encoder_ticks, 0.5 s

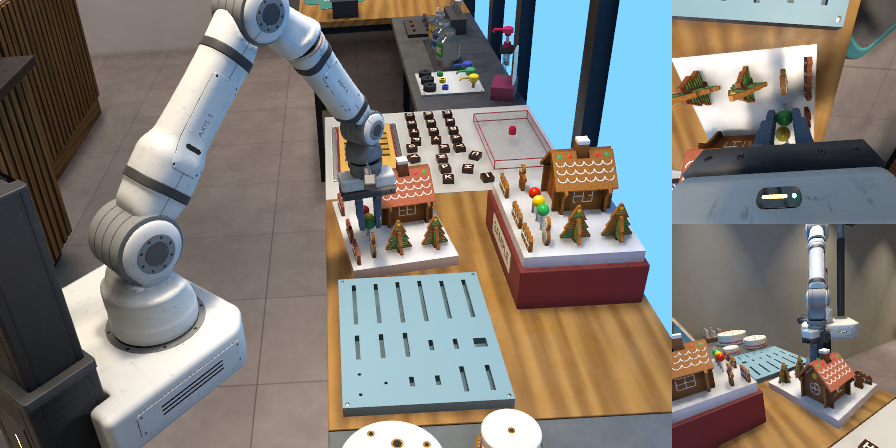R joints 6 38 108 -4 33 -52, 573 -57 58, 0 -4 -100, -76 66 -3, 23. Torso joints 506. Base. Camera -428 -853 874, 63 56 -54, 64 -77 -6
2111,2481,3277,2007,2429,1461,23,506,0,0,2048

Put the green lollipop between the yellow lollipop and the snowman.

2111,2488,3277,2006,2423,1463,34,506,0,0,2048
